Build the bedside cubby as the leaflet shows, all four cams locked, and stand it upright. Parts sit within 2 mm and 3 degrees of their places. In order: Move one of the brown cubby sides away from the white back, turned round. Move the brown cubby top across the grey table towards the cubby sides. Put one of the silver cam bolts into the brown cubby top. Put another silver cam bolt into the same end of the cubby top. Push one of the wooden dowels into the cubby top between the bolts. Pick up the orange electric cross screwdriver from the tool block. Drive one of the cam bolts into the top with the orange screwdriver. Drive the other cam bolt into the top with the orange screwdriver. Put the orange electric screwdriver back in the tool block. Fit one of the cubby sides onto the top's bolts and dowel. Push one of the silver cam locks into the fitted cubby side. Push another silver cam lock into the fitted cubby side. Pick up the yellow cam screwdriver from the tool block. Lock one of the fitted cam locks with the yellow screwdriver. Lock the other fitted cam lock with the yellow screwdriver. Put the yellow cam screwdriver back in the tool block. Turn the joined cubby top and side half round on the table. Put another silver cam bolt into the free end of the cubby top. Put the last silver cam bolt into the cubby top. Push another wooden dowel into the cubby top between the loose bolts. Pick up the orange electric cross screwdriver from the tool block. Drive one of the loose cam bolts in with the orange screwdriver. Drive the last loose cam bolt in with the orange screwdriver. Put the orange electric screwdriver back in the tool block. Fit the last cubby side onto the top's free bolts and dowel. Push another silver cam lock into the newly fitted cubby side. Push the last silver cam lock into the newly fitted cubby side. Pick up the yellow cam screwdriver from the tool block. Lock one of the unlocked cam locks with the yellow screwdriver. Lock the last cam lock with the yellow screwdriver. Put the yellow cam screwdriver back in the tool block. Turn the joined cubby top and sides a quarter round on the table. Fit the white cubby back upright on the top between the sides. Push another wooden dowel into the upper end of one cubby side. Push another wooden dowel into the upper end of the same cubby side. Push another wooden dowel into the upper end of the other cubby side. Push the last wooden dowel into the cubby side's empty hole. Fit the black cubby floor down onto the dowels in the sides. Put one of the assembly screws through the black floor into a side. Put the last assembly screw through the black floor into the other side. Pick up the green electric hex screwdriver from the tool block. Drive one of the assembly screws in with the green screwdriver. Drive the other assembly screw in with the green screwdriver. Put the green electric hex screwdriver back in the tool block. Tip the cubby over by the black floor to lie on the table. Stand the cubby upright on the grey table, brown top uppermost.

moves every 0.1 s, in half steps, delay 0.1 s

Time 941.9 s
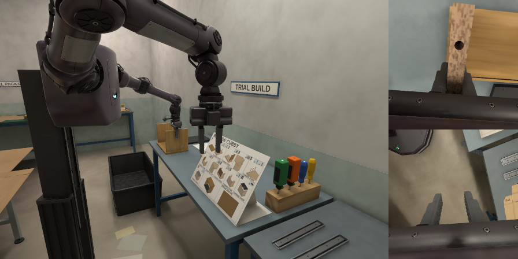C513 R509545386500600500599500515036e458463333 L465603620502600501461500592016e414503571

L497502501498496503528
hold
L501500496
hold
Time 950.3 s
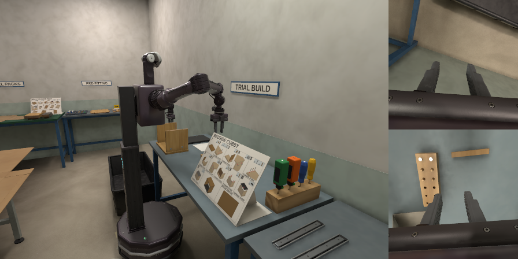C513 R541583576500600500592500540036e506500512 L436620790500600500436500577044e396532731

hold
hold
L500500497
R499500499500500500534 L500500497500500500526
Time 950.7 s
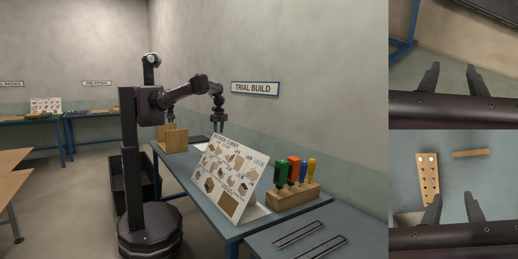C513 R540583576500600500592500540036e506500512 L436619790500600500436500577044e396533731

R502508509 L509498486500506500500
R507518526 L524498470500512500500
R516532548 L544498453500522500500
R521544569 L560500436500530500500
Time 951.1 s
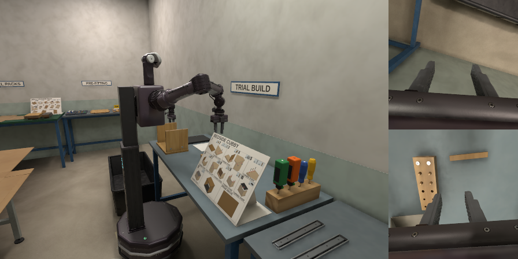C513 R542586580500600500592500540044e508500515 L440619786500600500442500581067e396533731

R525552579 L569500428500536500500
R525552579501498499500 L572498425500536500500
R525552579 L573496422500536500500
R524550581e527520596 L571496423500536500500
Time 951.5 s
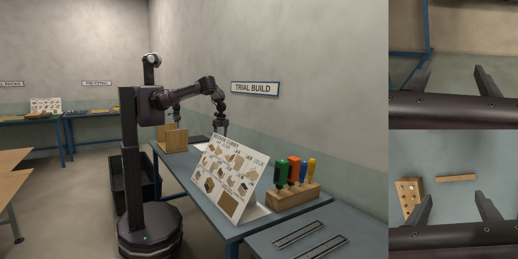C513 R547597598500600500591500541070e516502532 L456620771500600500465500594070e396533731

R524550581 L571498423500536500500
R524550581 L572498425500536500500e548502500
R525552579500498500500 L572498425500536500500e552490499
R525552579 L573498422500538500500e562482498
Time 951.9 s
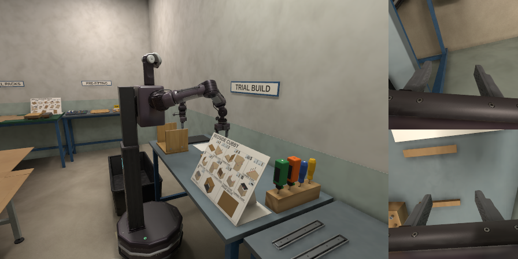C513 R553609617500600500591500541070e521508553 L472620754500600500493500600070e403534731

R524552578 L571498423500536500500e568484496
R524550578 L572496425500536500500e574482490
R520542568 L571498423500536500500e577472485
R515532553500498497500 L571498423500536500500e582468478
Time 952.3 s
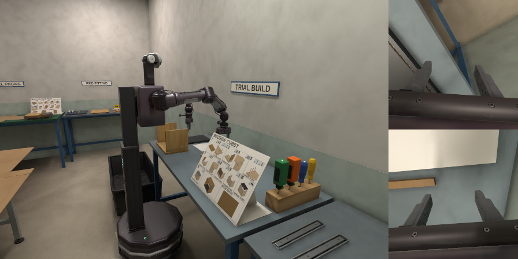C513 R559620635499600499591501542070e520518575 L489619738500600501521500598070e416530730

R510520529 L570496425500536500500e582480475
R502504509501500499500 L570496425500536500500e581490471
L571498423500536500500e583498461
L573498422500536500500e583500458
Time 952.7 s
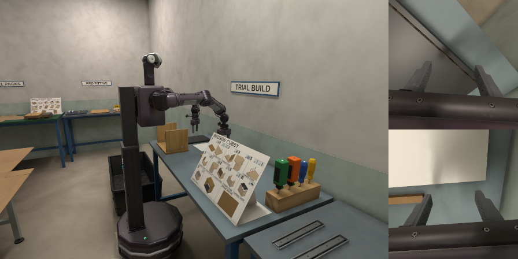C513 R560624641500600499591500542070e516524586 L507619720500600501551500586070e437525723

L571498423500536500500
L571498426500536500500
L571498423499536499500
L571498423500536500500
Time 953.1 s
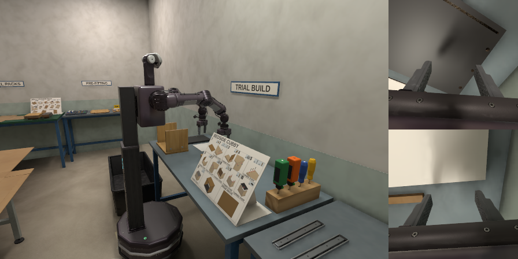C513 R561624641500600499591500542070e516525586 L521620705499600500570500571070e450525715

L568500426500536500500
L567502427501536499500
L550512445501532499500
L527522468500524500500
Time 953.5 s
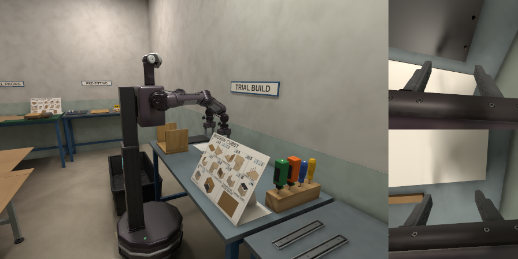C513 R561624641500600499591500542070e516524586 L537620689499600501587500549070e465526698

L509522489499514499500
R496498498
L496500501
hold
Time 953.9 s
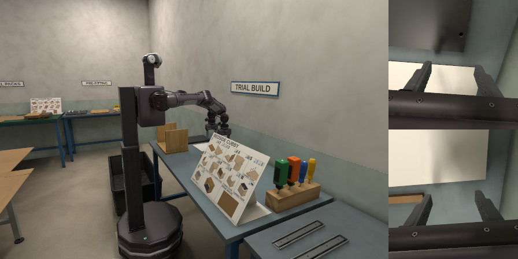C513 R561624641500600499591500542070e516524586 L539624687500600500591500541070e469529692

hold
hold
hold
R496500496 L493500501
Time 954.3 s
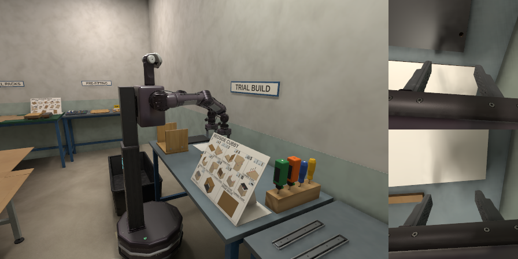C513 R561624640500600499591500542070e516524586 L539624687500600500591500542070e469529692

hold
hold
R497500497
R496508498 L496508498
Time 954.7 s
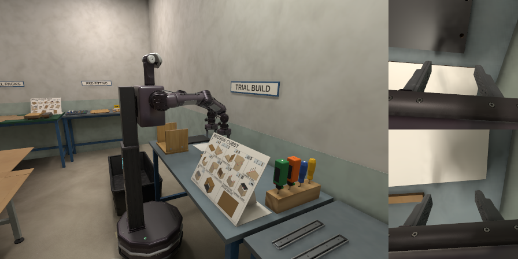C513 R561624640500600499591500542070e516524586 L539624687500600500591500542070e469529692

R494516500 L496518498
R496526498e492538515 L493526498503502500500
R497530497e491544516 L493530498
R495532497 L496530498
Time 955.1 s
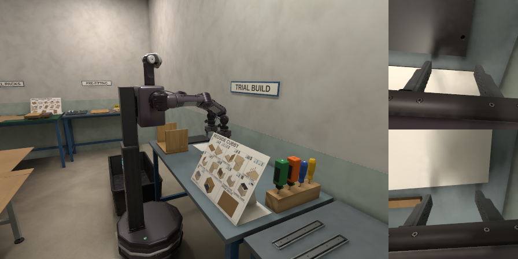C513 R560629640500600499591500542070e516528587 L538629687500600501591500541070e469531691

R496526498 L497526497
R491516502 L499516493
R491502508 L501504489
R490500509 L502500485
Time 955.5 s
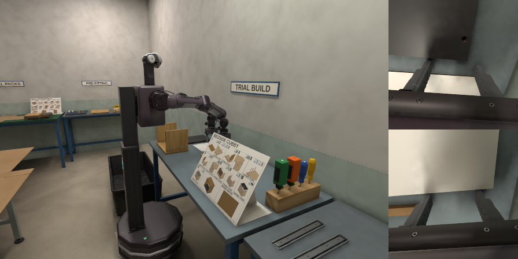C513 R560634641500600499591500542070e514533589 L539634687500600501591500541070e470535689

R490498509 L501500483
R488488511 L502490482
R488476511 L502476482
R488468511 L501466483496502498500
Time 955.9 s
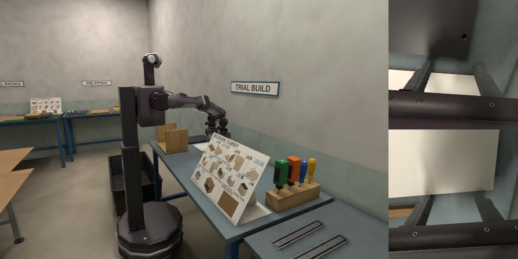C513 R560632642501600498591500542070e513533590 L539633686499600503591500542070e471535687

R487468509 L500468482
R488478511 L501478483
L501490483
hold
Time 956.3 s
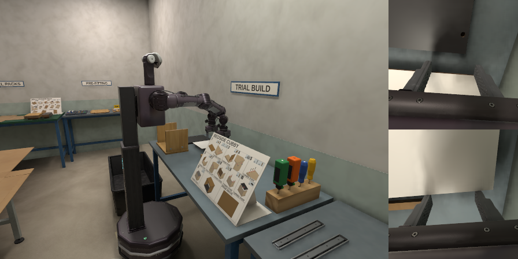C513 R560628642501600498591500542070e514530589 L539628686499600503591500542070e470532689

hold
R488492511 L501494483
R488484511e495494510 L500486482e506488489
R488474511e495484510 L501474483e505476488
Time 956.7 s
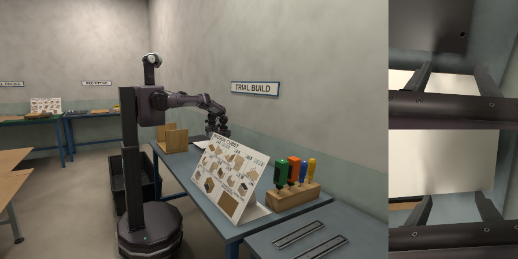C513 R560628642501600497591500542070e514529589 L539628686499600503591500542070e470531689

R490464509e495474510 L502462482e505470488
R487456509e495468507 L500454482e505468490
R488446511e495462507 L501446483e503462492
R488452511e495466510 L501454483e505466490
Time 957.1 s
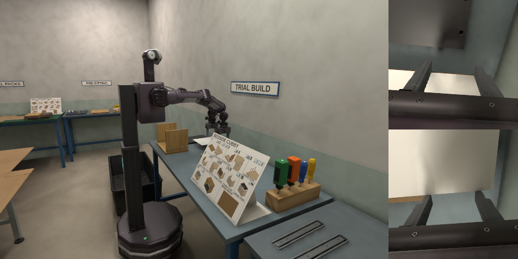C513 R560619642501600498591500542070e515522588 L539619686499600503591500542070e470524689

R488460511e495472510 L501460483e505470488
R488462511e495474510 L501462483e505472488
R490460509e495470510 L502458482e505468488
R490460509e495470510 L502458482e505468488
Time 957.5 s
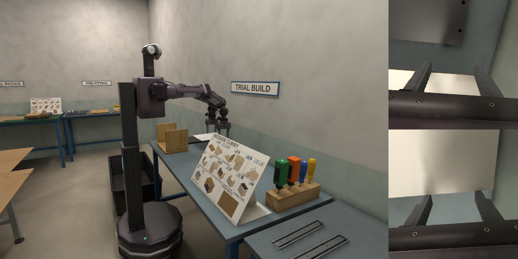C513 R560610642501600498591500542070e515512588 L539610686499600503591500542070e470513689

R488464511e494474511 L501464483e505474488
R488462511e494474511 L501464483e505474488
R488462511e494474511 L501462483e505470488
R488462511e494472511 L501460483e505470488
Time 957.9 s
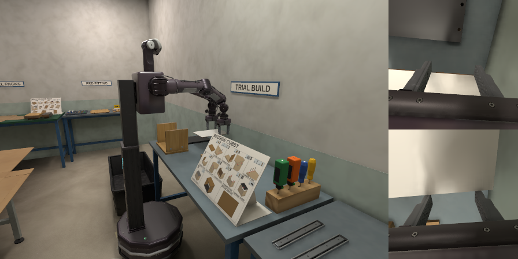C513 R560603642501600498591500542070e515506588 L539603686499600503591500542070e470508689

R488458511e494470511 L502458482e505468488
R488460511e495472510 L500462482e505472488
R487464509e494474511 L500464482e505474488
R490458509e494470511 L502458482e506468486
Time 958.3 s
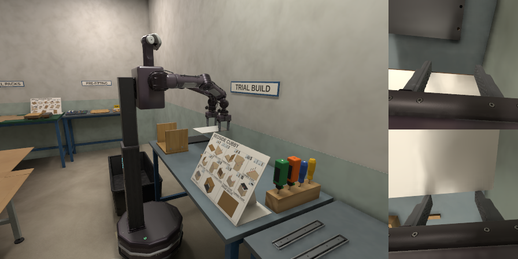C513 R560595642501600497591500542070e515498588 L539595686499600503591500542070e470500689

R488458511e494470511 L502456482e505466488
R488460511e494472511 L501460483e505470488
R488462511e494472511 L501460483e505472488
R488462511e494474511 L501462483e505472488
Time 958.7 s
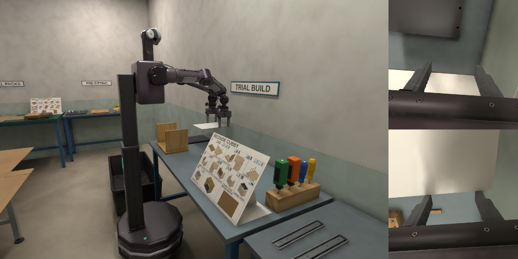C513 R560587642501600498591500542070e515490588 L539587686499600503591500542070e470491689

R488462511e494474511 L500464482e505472488
R488466511e494476511 L500466482e506474486
R490474509e491482514 L502472482e507480483
R487484509e491492514 L502484482e507490483
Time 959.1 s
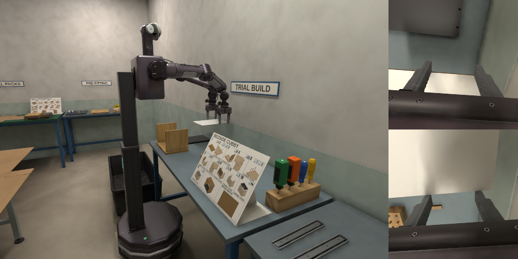C513 R560580642501600498591500542070e515483588 L539580686499600503591500542070e470484689

hold
hold
R488496511504498502500
hold
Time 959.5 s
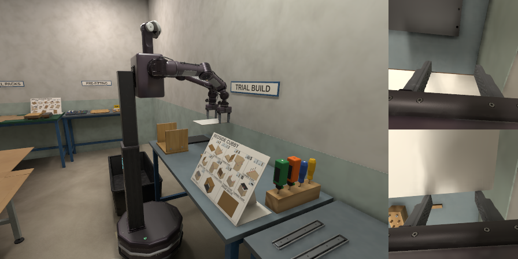C513 R560580642501600497591500542070e515481589 L539580686499600503591500542070e470482689

L500494482
hold
B498496503
B494488512
B488477525
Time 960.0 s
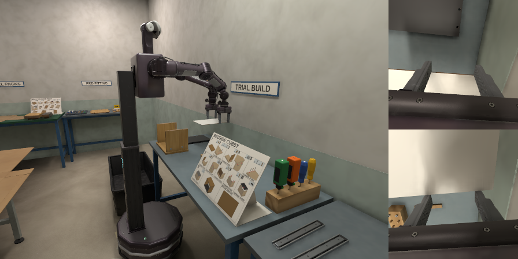C513 R560580642501600497591500542070e515481588 L539580687499600503591500542070e470482688

B482465536
B478456545
B475450552
B473446556
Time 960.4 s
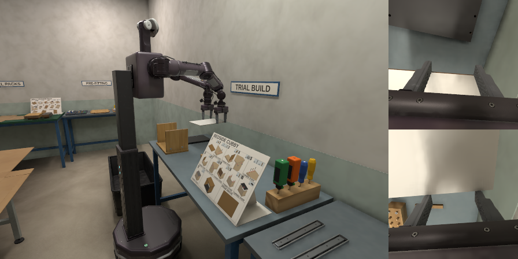C513 R553579641502600497585500553070e515480583 L527579683498600503585500553070e460482679

R487498509 L503498483 B473444557
B474446555
B476451551
B480458545
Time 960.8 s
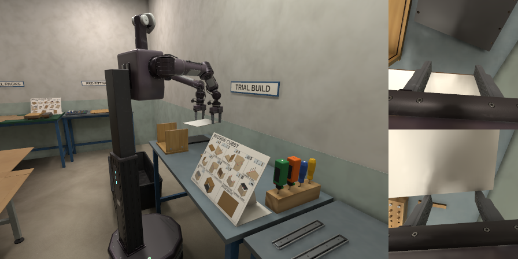C513 R543579637502600498574500567070e515481575 L510579674498600503575500567070e445482659

B484467536
R485498512 B488477524
R483498512 B494489512
B496495506
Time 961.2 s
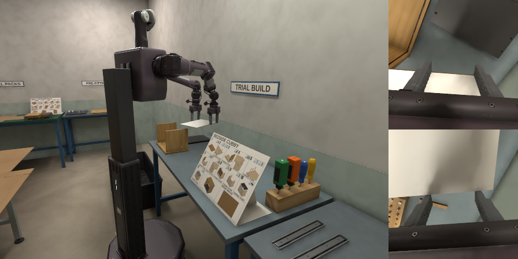C513 R538579635502600498567500574070e516481570 L502579668498600503568500574070e437482645

B490493512
B480484524
B470475536
B462468544
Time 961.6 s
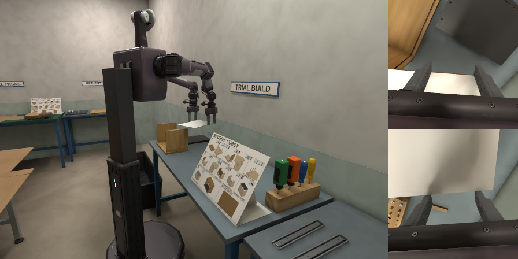C513 R532580637502600497563501577070e515481568 L494581668497600502564500577070e432482640

B457463551
B454460555
R486500503 B453459557
B455460556
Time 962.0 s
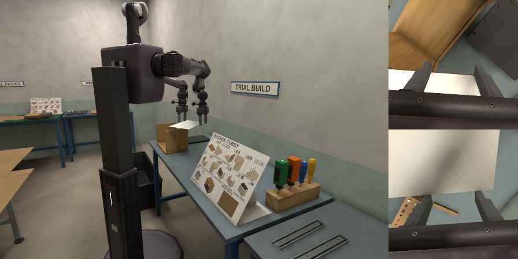C513 R515579626503600499550499586070e510480558 L472579650497600502550499586070e416481617

B458463552
R486498505 B463468545
B470475537
B479482527
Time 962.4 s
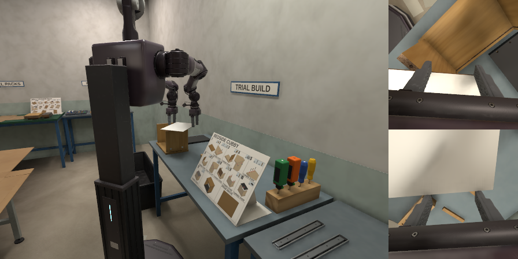C513 R500579616503600499537500593070e504481548 L454579634497600502537500593070e404482591

B488490515
hold
hold
L510498495
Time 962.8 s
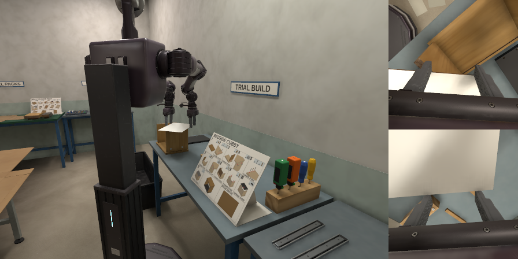C513 R497579613503600499533500594070e502481545 L450579630497600502533500594070e401482582

hold
hold
hold
hold
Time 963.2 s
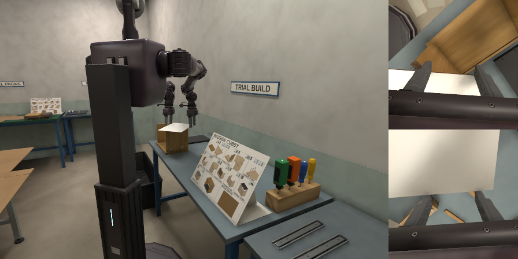C513 R496579614503600499533500594070e503481545 L450579631497600502533500594070e400482583

hold
hold
hold
hold
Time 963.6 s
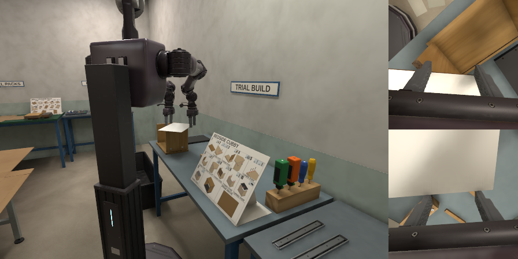C513 R496579614503600499533500594070e503481545 L450579630497600501533500594070e400482582

hold
hold
hold
hold
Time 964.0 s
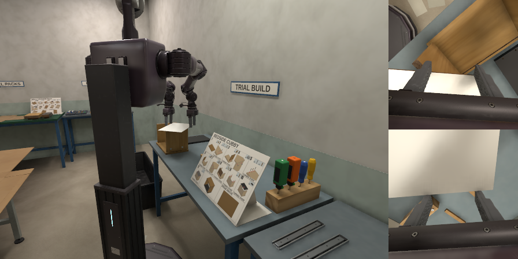C513 R496579614503600499533500594070e503481545 L450579630497600502533500594070e400482582

R481496487502494504500 L508498469498498496500
R476496470502490504500 L500498448498492496500
R471496454502486504500 L494494425498488494500
R468494443502482506500 L491492409498486494500
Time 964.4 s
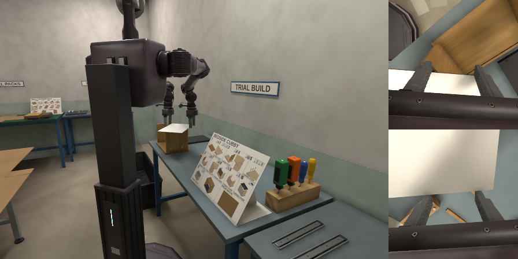C513 R495580609504600499527500596070e510478542 L448580622497600502528499596070e391481585

R467494437502482506500 L489492403498484496500
R467496437502480506500 L489496401498484496500
R466500439500480504500 L491500403496482494500e460506503
R464506443500480504500 L491504405496482494500
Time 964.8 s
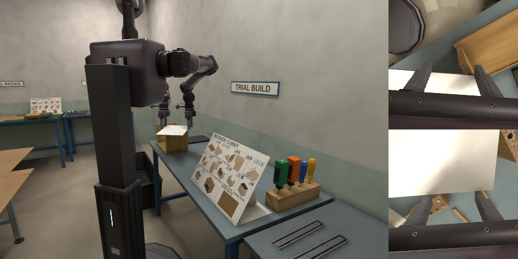C513 R491579597503600500516499599070e519475538 L443580604496600502516499599070e381481586

R462514447502478506500 L491510409498480494500
R462522449502476506500e511502493 L491520411498480496500
R461534457500476506500 L492532419498478496500
R463546465500476506500 L495544427498478494500
